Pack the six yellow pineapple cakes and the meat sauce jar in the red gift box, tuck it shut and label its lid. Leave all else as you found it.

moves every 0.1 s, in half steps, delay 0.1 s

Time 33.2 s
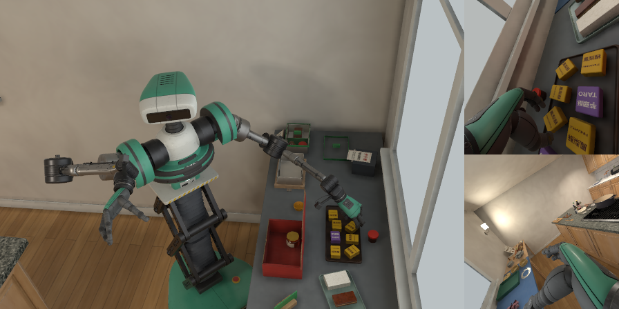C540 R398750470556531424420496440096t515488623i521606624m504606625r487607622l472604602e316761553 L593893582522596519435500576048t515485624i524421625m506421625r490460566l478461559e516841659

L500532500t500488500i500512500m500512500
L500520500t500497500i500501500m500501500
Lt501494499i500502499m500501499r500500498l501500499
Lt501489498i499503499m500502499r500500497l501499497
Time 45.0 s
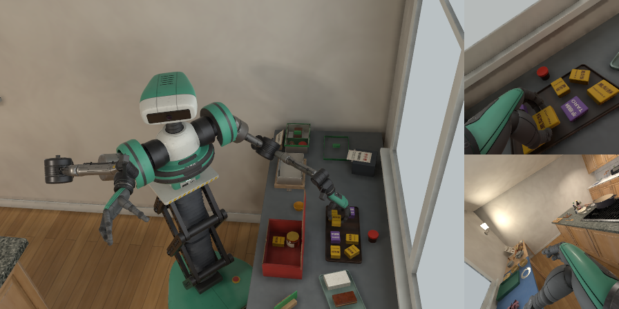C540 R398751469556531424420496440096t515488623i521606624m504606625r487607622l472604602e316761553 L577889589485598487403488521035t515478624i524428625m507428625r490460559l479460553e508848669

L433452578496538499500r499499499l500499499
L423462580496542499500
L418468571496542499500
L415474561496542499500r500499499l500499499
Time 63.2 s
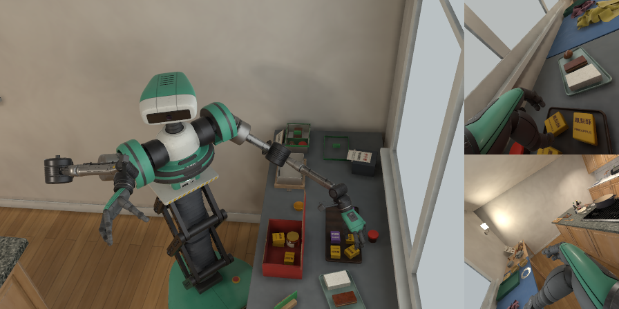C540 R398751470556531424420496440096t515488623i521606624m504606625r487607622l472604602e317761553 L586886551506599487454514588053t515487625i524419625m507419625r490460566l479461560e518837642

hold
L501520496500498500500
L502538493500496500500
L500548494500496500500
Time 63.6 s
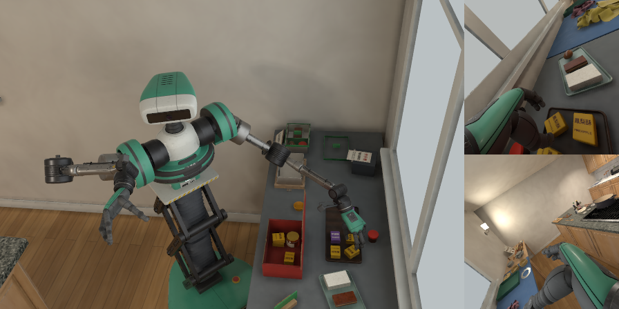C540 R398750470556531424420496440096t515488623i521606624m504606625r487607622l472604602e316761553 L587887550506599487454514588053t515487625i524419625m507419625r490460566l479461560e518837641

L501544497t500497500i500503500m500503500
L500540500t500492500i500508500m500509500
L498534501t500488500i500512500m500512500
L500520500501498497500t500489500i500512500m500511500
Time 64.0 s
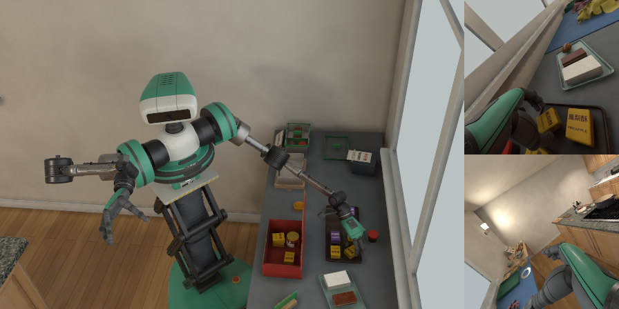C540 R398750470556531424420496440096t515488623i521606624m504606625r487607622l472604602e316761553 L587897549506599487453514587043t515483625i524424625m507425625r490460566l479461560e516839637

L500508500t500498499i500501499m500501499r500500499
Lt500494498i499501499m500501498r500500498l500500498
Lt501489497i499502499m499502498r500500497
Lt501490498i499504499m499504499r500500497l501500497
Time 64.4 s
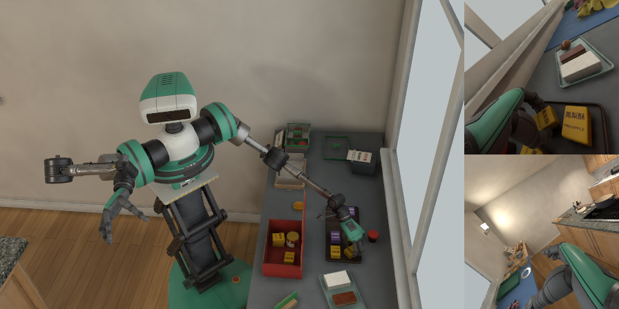C540 R398750470556531424420496440096t515488623i521606624m504606625r487607622l472604602e316761553 L587899550507599488452514587037t515479624i524427625m507427625r490460565l479461559e516839636

Lt501490498i499506499m500506499r500500497
Lr500500497l501499497
L500488500r500500497
L500464500r500500497l500500498
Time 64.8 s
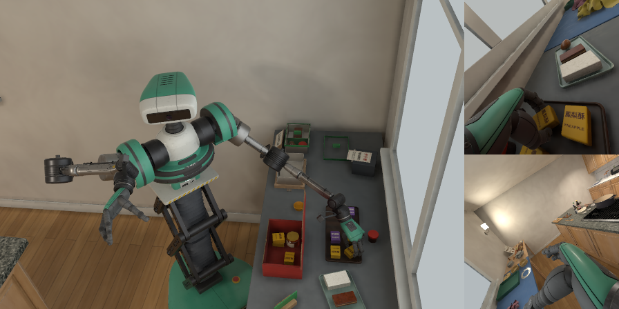C540 R398751470556531424420496440096t515488623i521606624m504606625r487607622l472604602e316761553 L587899550507599488452514587035t515478624i523428625m507428625r490460561l479460555e516839637

L501442510498502501500r500499497l500500498
L501428529498504501500
L498430558497508503500r500499498l500499498
L491438583497510503500
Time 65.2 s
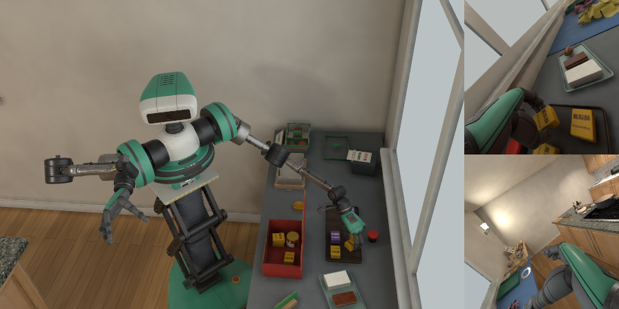C540 R398751469556531424420496440096t515488623i521606624m504606625r487607622l472604602e316761553 L587886555507599487454515588035t515478624i523428625m507428625r490459558l479460553e518838647

L483452602497512503500
L474460607494512502500r499499499l500499499
L465468608494514502500
L457474606494514502500
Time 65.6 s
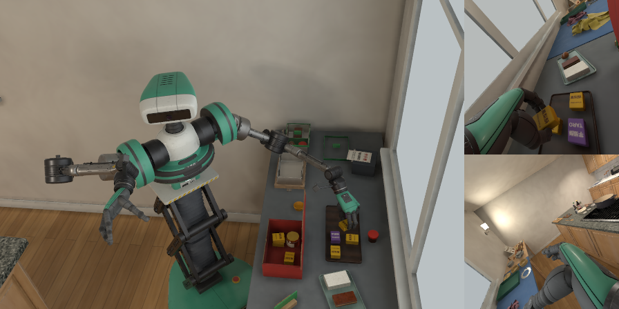C540 R398750470556531424420496440096t515488623i521606624m504606625r487607622l472604602e316761553 L582878576505598483461517590035t515479624i523428625m507428625r490458557l478458551e518836671

L447478603494514502500t500490499r500499499
L440482599494514502500
L434484595496514501500
L429488592496514501500
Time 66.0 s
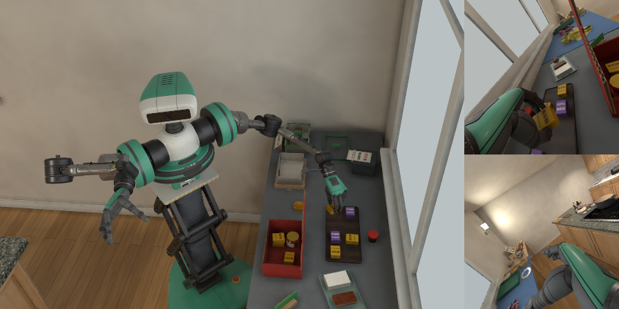C540 R398750470556531424420496440096t515488623i521606624m504606625r487607622l472604602e316761553 L570874595503598479470521593035t515479624i523428625m507428625r490458556l478458551e511830694

L423490588496514499500
L418492585496514499500
L411492575497516497500
L403492563497518497500
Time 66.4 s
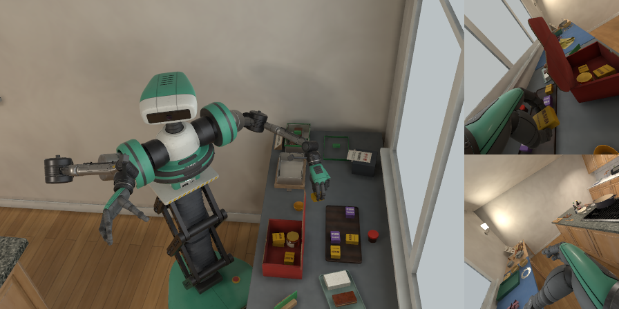C540 R398750470556531424420496440096t515488623i521606624m504606625r487607622l472604602e316761553 L554872612502597476480524595035t515479625i523428625m507428625r490458556l478458551e492835707

L397494538499520496500
L392496505501522496500
L399498467503522497500e473492515
L415500433504520499500e517490501
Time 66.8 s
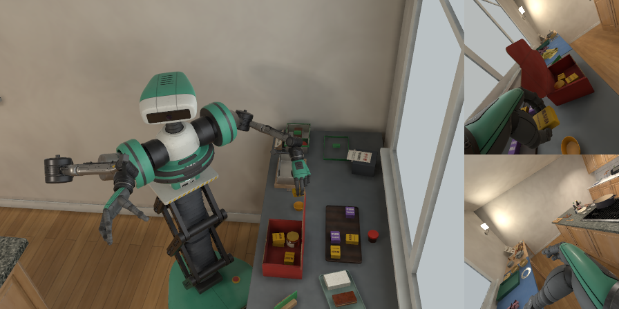C540 R398750470556531424420496440096t515488623i521606624m504606625r487607622l472604602e316761553 L535871615502597475493525597035t515479625i523428625m507428625r490458556l478458551e480836712

L433502408504516499500
L447504395504514499500
L456502390504514499500
L462502388504514501500
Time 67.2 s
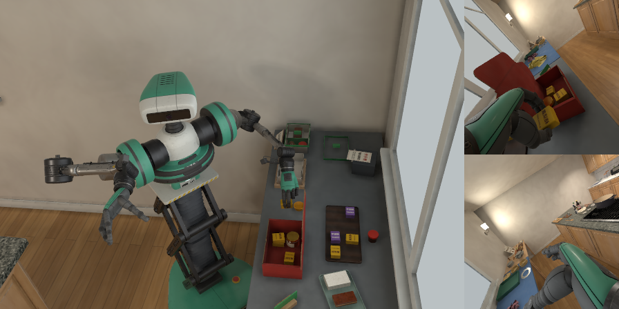C540 R398750470556531424420496440096t515488623i521606624m504606625r487607622l472604602e316761553 L521872595501598479505521598035t515479625i523428625m507428625r490458556l478458551e493835706

L464504388504512501500
L468508388504510501500e581512405
L472510387504508501500e553538392
L474510387503508501500e527558382
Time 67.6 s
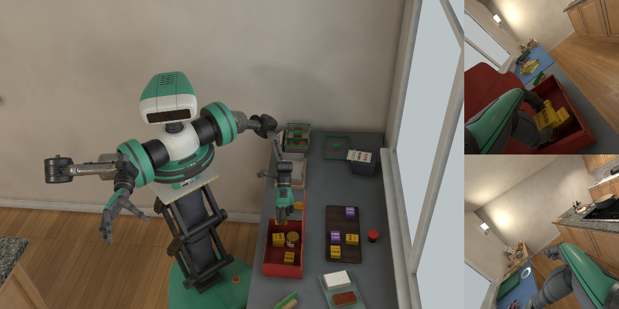C540 R398750470556531423420496440096t515488623i521606624m504606625r487607622l472604602e316761553 L515874576499598483512517598035t515479625i523428625m507428625r490458556l478458551e508834693

L473514385503510501500e509560377
L474520387503508501500e498554377
L477524402503506501500e491540394
L482530430
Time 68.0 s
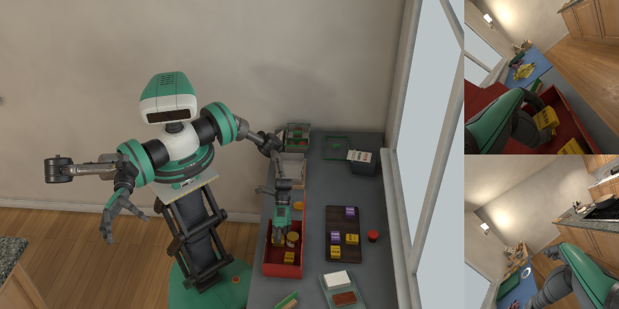C540 R398751470556531424420496440096t515488623i521606624m504606625r487607622l472604602e317761553 L509878552497599486518514597035t515479625i523428625m507428625r490458556l478458551e510847664

L489526459500502500500
L494514483
hold
hold
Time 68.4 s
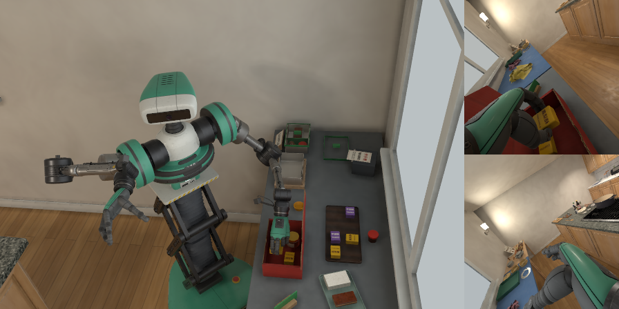C540 R398751470556531424420496440096t515488623i521606624m504606625r487607622l472604602e316761553 L507881546497599487519514597035t515479625i523428625m507428625r490458556l478458551e509849659

Lt500489498i500504500m499505499r500499500
L502504499
L500520500
L499540503
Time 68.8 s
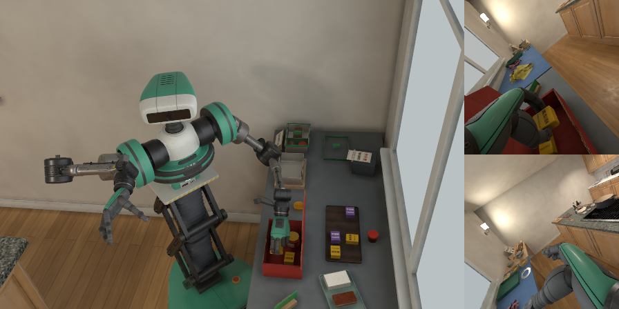C540 R398750470556531424420496440096t515488623i521606624m504606625r487607622l472604602e316761553 L507883546497599486519514597035t514479624i524428626m506428625r490457556l478458551e508850659

L499556504
L499562504
L499554503
L499542503
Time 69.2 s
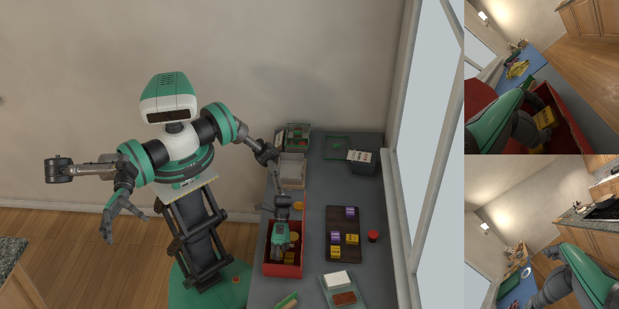C540 R398750470556531424420496440096t515488623i521606624m504606625r487607622l472604602e316761553 L507894547497599487519514597035t514479624i524428626m506428625r490457556l478458551e506852660

L500530500
L501526502t501492498i500504499m500504499
L500516500t500497500i500501500m500501500
Lt500501500i500499500m500499500
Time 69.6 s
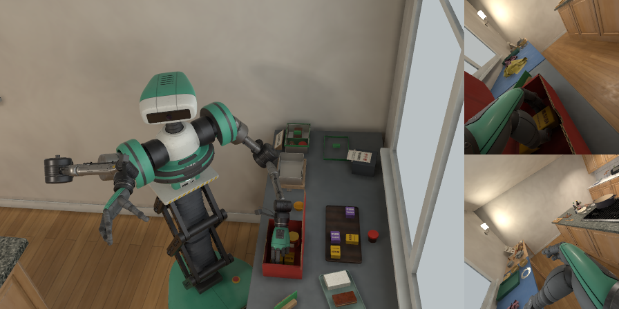C540 R398750470556531424420496440096t515488623i521606624m504606625r487607622l472604602e316761553 L507900547497599486519514597036t514479624i524428625m506428625r490457556l478458551e504853660

Lt500501500i500498500
Lt500502500i500498500m500498500
Lt500502500i500497500m500498500
Lt500505500i500495500m500495500r500501501l500501501
Lt500504500r500500503l500500503
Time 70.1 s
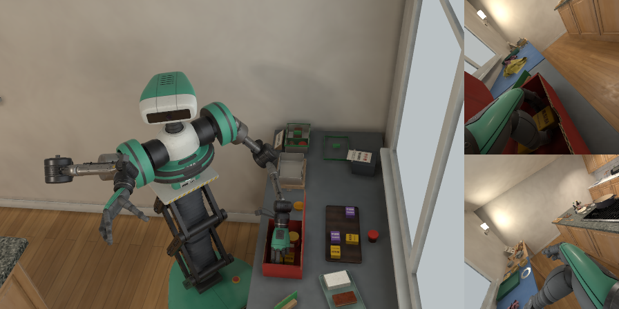C540 R398750470556531424420496440096t515488623i521606624m504606625r487607622l472604602e316761553 L507900547497599486519514597042t514482625i524425626m506425625r490457556l478458551e504853660

Lt501502500i500498500r500501504l500501503
Lr500501503l501503504
Lr500503504l501502505
Lr500502504l500500503
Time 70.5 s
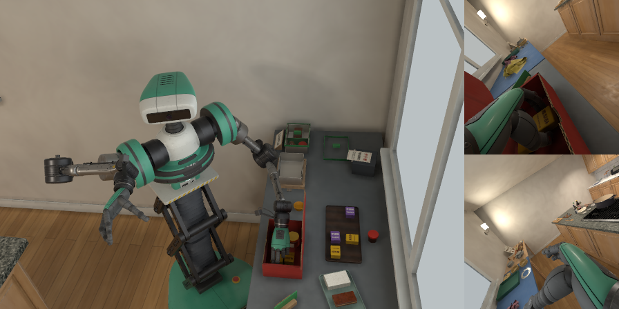C540 R398750470556531424420496440096t515488623i521606624m504606625r487607622l472604602e316761553 L507900547497599486519514597048t515485625i524422626m506422625r490458560l478461555e504853660

Lr500502503l500499503
Lr500500502l500500502
Lr500500502
hold
L500486500
L500464500r500499501
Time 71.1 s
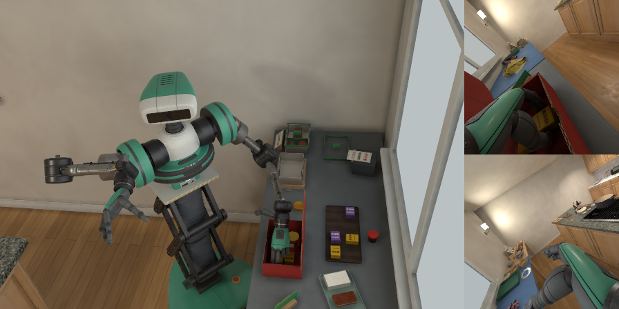C540 R398750470556531424420496440096t515488623i521606624m504606625r487607622l472604602e316761553 L507900547497599486519514597048t515485625i524422626m506421625r490460565l478461560e504853660

L502440506t500503500i500497500m500497500
L504424520499500498500
L512422544497500497500
L518432574496500495500
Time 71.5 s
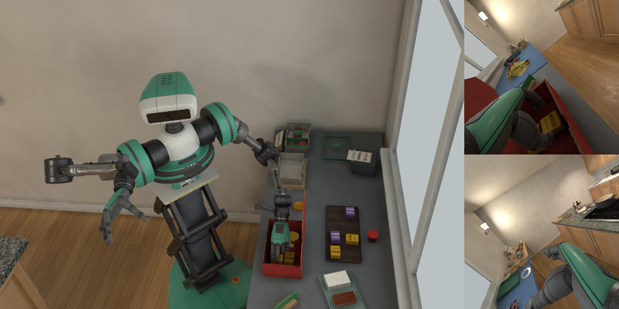C540 R398751470556531424420496440096t515488623i521606624m504606625r487607622l472604602e316761553 L508887549498599486519514597053t515487625i524419626m506419625r490460566l478461560e508849665

L523446598496500493500
L527454609496500493500e514428615
L529464610496500493500e506416616
L528474605496500493500e488424607
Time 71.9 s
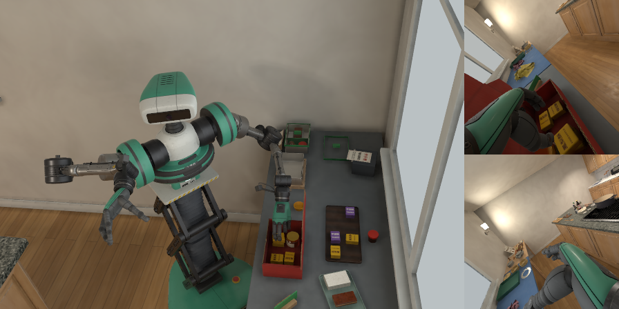C540 R398750470556531424420496440096t515488623i521606624m504606625r487607622l472604602e316761553 L513876569503598482519517597053t515487625i524419626m506419625r490460566l478461560e512835687

L528482600496502493500e457458596
L534486605495502491500e426488589
L541490613495500491500e405502583
L546494617495500491500
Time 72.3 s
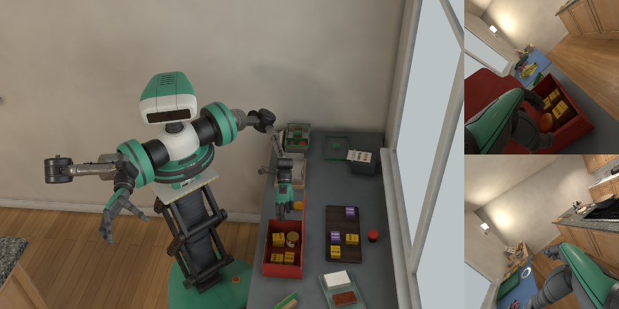C540 R398751470556531424420496440096t515488623i521606624m504606625r487607622l472604602e316761553 L519873589508597478521520596053t515488625i524419626m506419625r490460566l478461560e499830705

L554498615495500491500
L565502609496500489500
L578506597496500489500
L592510577496500489500
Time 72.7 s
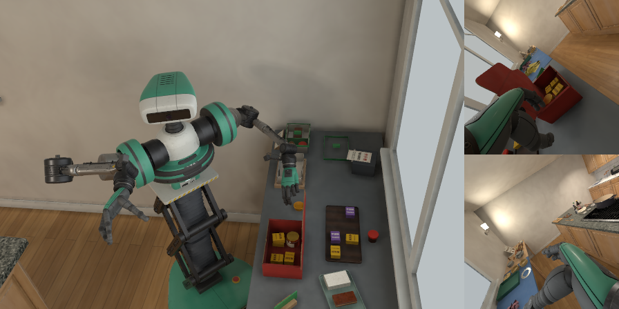C540 R398750470556531424420496440096t515488623i521606624m504606625r487607622l472604602e316761553 L530872610514595474523523595053t515488625i524419626m506419625r490460566l478461560e483832713

L605510552498498488500
L614512520501498489500e553500476
L614510488503498489500e579490466
L609512461503498489500e591484456
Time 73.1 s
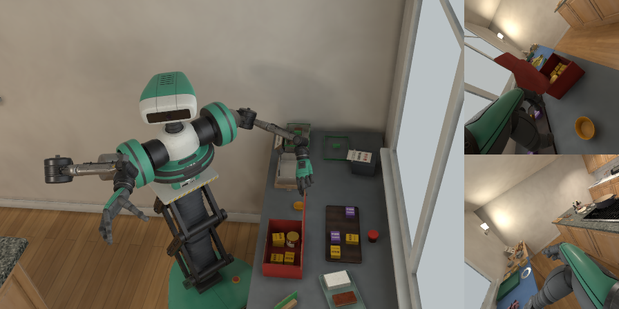C540 R398750470556531424420496440096t515488623i521606624m504606625r487607622l472604602e316761553 L552874618521594472524523594053t515488625i524419626m506419625r490460566l478461560e491833709

L600512440505496490500
L594512426505496490500
L585510418505496490500
L574512417505496490500
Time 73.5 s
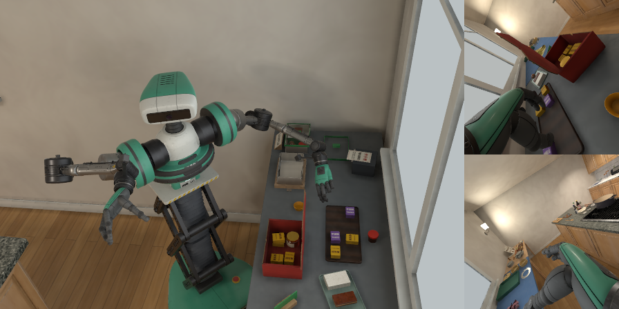C540 R398750470556531424420496440096t515488623i521606624m504606625r487607622l472604602e316761553 L572876606527593475524518595053t515488625i524419626m506419625r490460566l478461560e510828696

L566514418507494489500
L557516410507494489500
L550516400507494489500
L536522390505496490500
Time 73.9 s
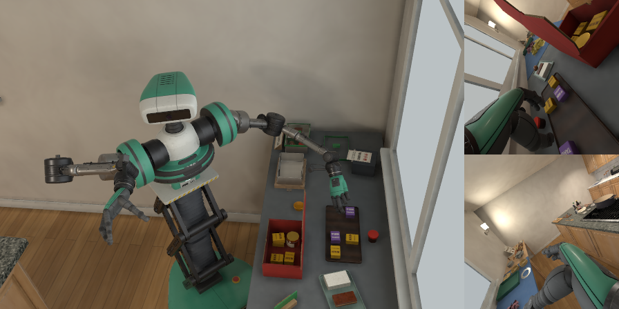C540 R398750470556531424420496440096t515488623i521606624m504606625r487607622l472604602e316761553 L584878592533592480522513597053t515488625i524419626m506419625r490460566l478461560e518828684

L524530387505496490500
L509536405506496492500
L501538432
L497528465
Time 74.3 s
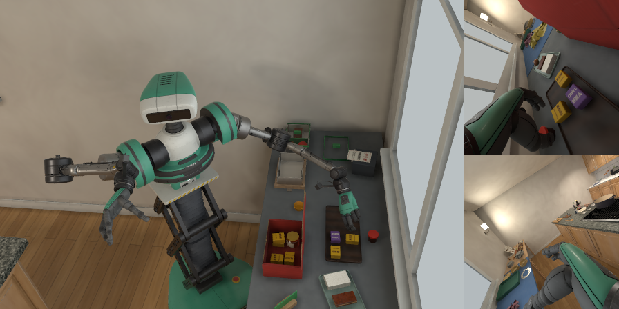C540 R398751469556531424420496440096t515488623i521606624m504606625r487607622l472604602e317761553 L590884570539591486519507598054t515488625i524419626m506419625r490460566l478461560e521835659

L496514487499500498500
hold
L497500499
hold
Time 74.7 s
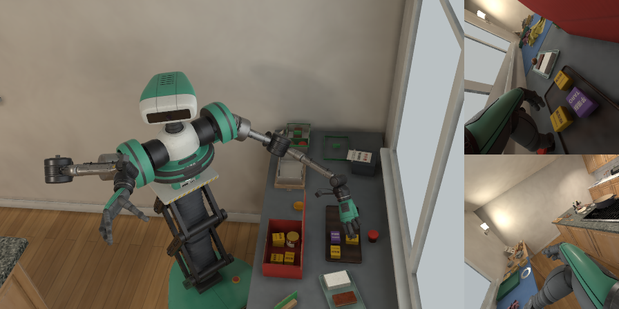C540 R398750470556531424420496440096t515488623i521606624m504606625r487607622l472604602e316761553 L590887567540590486519506598054t515488625i524419626m506419625r490460566l478461560e521836657

L499506498500502500500
L499524498500508500500
L497540499500510500500
L497546499500508500500
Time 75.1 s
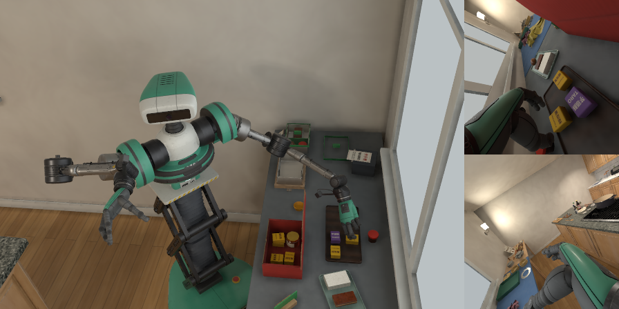C540 R398750470556531424420496440096t515488623i521606624m504606625r487607622l472604602e316761553 L590890567540590485522506597054t515488625i524419626m506419625r490460566l478461560e520837655

L500544500500504500500t500495500i500504500m500505500
L500538500t500489500i500510500m500510500
L500530500t500488500i500512500m500512500
L500516500t500496500i500505500m500504500
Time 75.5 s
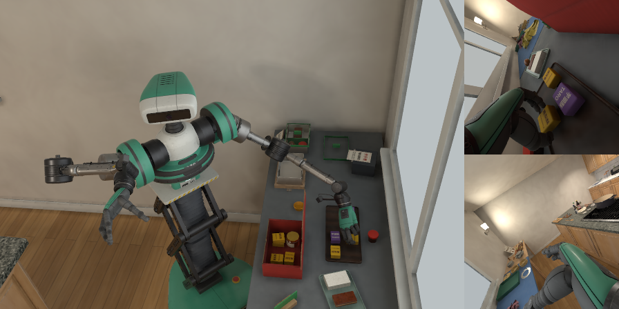C540 R398750470556531424420496440096t515488623i521606624m504606625r487607622l472604602e316761553 L590899567539591484525507597040t515481625i524426626m506426626r490460566l478461560e518839651

Lt500496499i500501499m500501499r500500499l501500499
Lt501491498i499503499m500503498r500500497l501500497
Lt501489498i499505499m500505498
Lr500500497l501500497
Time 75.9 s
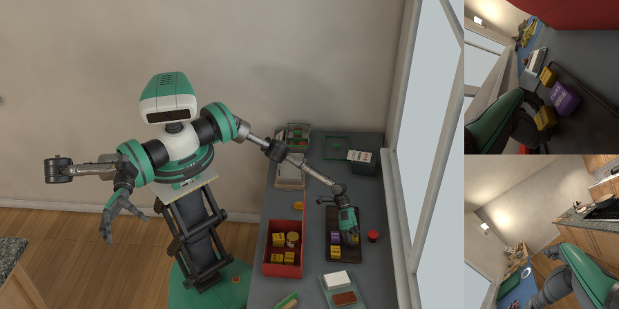C540 R398750470556531424420496440096t515488623i521606624m504606625r487607622l472604602e316761553 L590900567539590484525507597036t515478624i524427625m506427625r490460564l479461558e518839651

Lt501490498i500506499m500506499r500500497l501500498
L498498501t501489498r500500497l501500498
L500480500r500500497l500500498
L501456502i499506499r500500497l500500498
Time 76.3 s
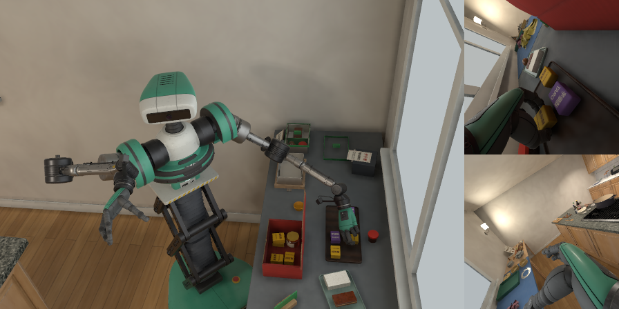C540 R398751470556531424420496440096t515488623i521606624m504606625r487607622l472604602e316761553 L589899567539591484525506597035t515478624i524428625m506428625r490460560l479461554e518839651

L494438519
L478438543498500501500r500499498l500499498
L463450573496502501500
L454462593494502502500e492464631
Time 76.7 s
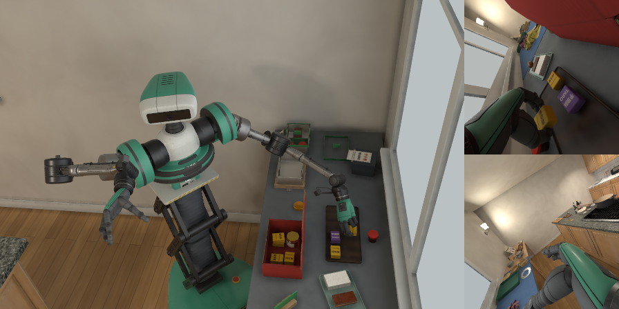C540 R398751469556531424420496440096t515488623i521606624m504606625r487607622l472604602e316761553 L586888574540590483525507597035t515478624i524428625m506428625r491459558l479460552e519836666

L450476600r499499499l500499499e487452628
L450482594495502504500e480448614
L448484586495502504500e462470598
L445484585495502504500r500499499l500499499e439506585
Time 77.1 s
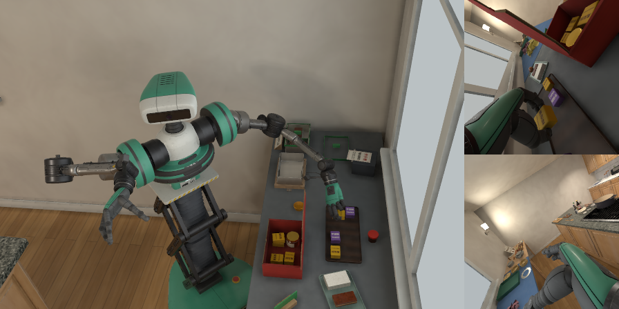C540 R398750470556531424420496440096t515488623i521606624m504606625r487607622l472604602e316761553 L576883593538590479526511596035t515478624i524428625m506428625r490458557l478459551e515827690

L442486588495502504500e420526578
L438484594e409526576
L427480593496500501500e401516572
L415480580e396510567
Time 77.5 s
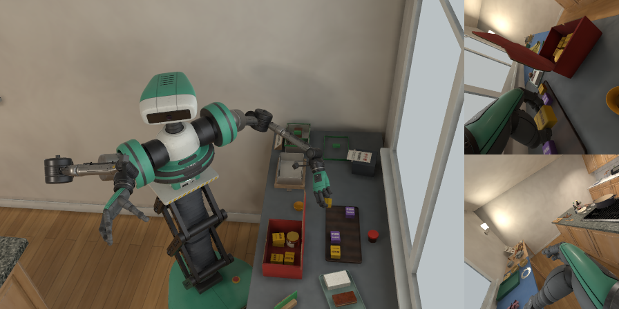C540 R398750470556531424420496440096t515488623i521606624m504606625r487607622l472604602e316761553 L563880610536590475527515595035t515478624i524428625m506428625r490458556l478458551e498832705

L401478559498498501500e396502557
L392480524e403514538
L390480491501498502500e418518520
L397484455503498501500e457516503
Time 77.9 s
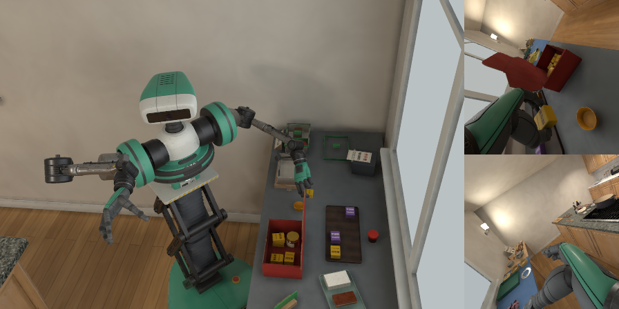C540 R398750470556531424420496440096t515488623i521606624m504606625r487607622l472604602e316761553 L545876617537589475526516595035t515478624i524428625m506428625r490458556l478458551e482833713

L411486428504498501500
L428490408504498501500
L443492396504498501500
L455496388504498499500e571542433
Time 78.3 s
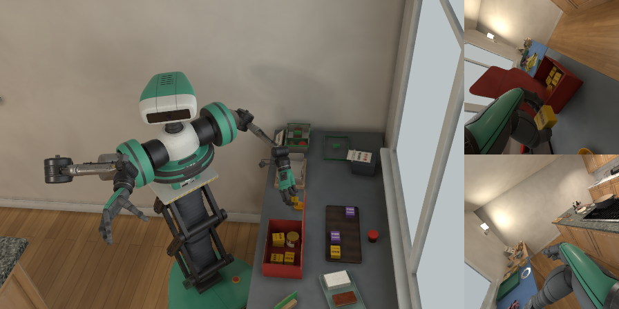C540 R398750470556531424420496440096t515488623i521606624m504606625r487607622l472604602e316761553 L526874600537590479524513596035t515478624i524428625m506428625r490458556l478458551e483837710

L464498383504498499500e573550413
L472502381504498499500e567552396
L480506380504498499500e555552385
L487510380504498499500e538552376
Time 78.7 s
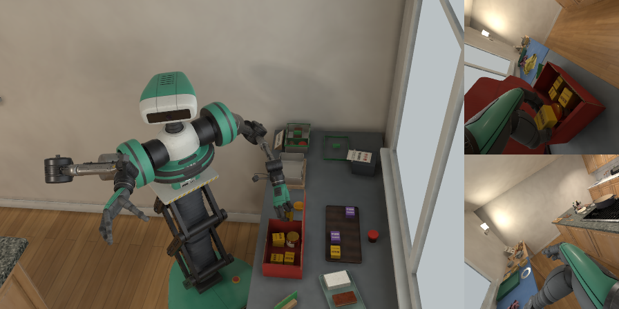C540 R398750470556531423420496440096t515488623i521606624m504606625r487607622l472604602e316761553 L520874577539590482523509597035t515478624i524428625m506428625r490458556l478458551e497847690

L493514380e522550373
L497520381502500499500
L500526389502500499500
L499530412
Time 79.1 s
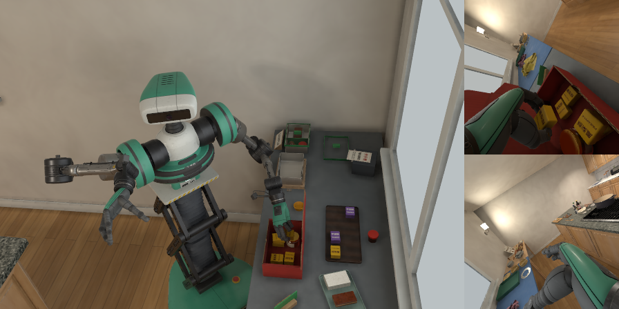C540 R398751470556531424420496440096t515488623i521606624m504606625r487607622l472604602e317761553 L520878554540590485521506597035t515478624i524428625m506428625r490458556l478458551e500856665

L500530441
L500522473
hold
hold
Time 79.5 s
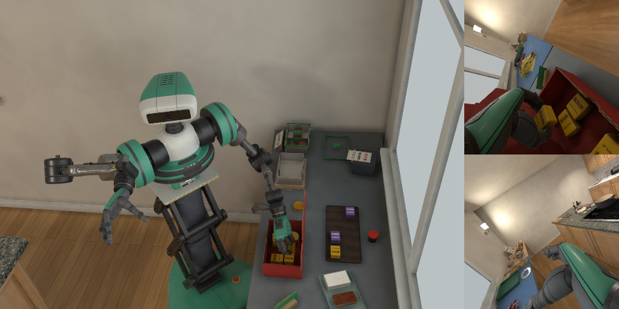C540 R398751470556531424420496440096t515488623i521606624m504606625r487607622l472604602e316761553 L520882546540590485522506597035t515478624i524428625m506428625r490458556l478458551e499857658

hold
L500502500
L503522501
L504542505
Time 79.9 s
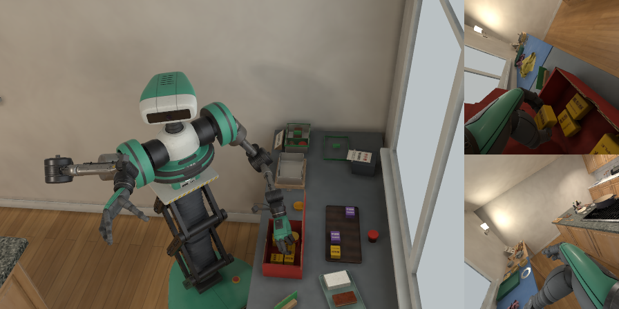C540 R398750470556531424420496440096t515488623i521606624m504606625r487607622l472604602e316761553 L520883546540590485522507597035t515478624i524428625m506428625r490458556l478458551e498857658

L502550506
L500544506
L499536503
L500528500t501492499i500504500m500504499r500499500
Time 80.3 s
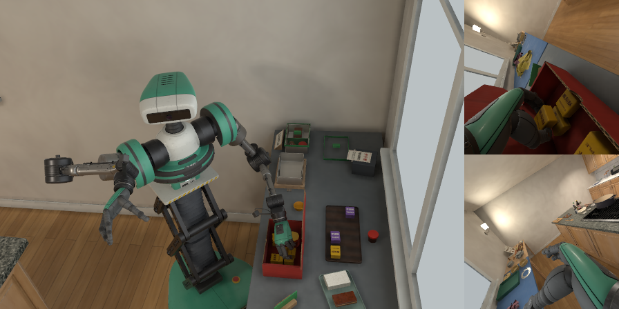C540 R398750470556531424420496440096t515488623i521606624m504606625r487607622l472604602e316761553 L520892547540590485522507597035t515478624i524428625m506428625r490458556l478458551e496858660

L500516500t500497500i500501500m500501500r500499500
Lt500501500i500499500m500499500r500501500
Lt500501500i500499500m500499500r500501500
Lt500502500i500498500m500498500
Lt500502500i500498500m500498500
